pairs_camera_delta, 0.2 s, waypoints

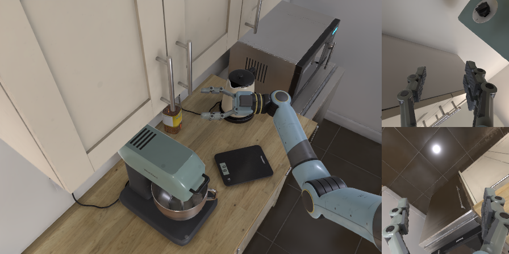R 739 -26 1144, 1 64 76, -98 17 -13, 104. L 38 -72 982, -100 -1 -6, 0 99 -13, 61. Camera 1093, -1 -64 -76

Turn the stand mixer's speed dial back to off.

R: position x=+0 y=+0 z=+0 | L: position x=-14 y=+10 z=+10 rotation rx=+6.9 ry=+5.4 rz=-8.6
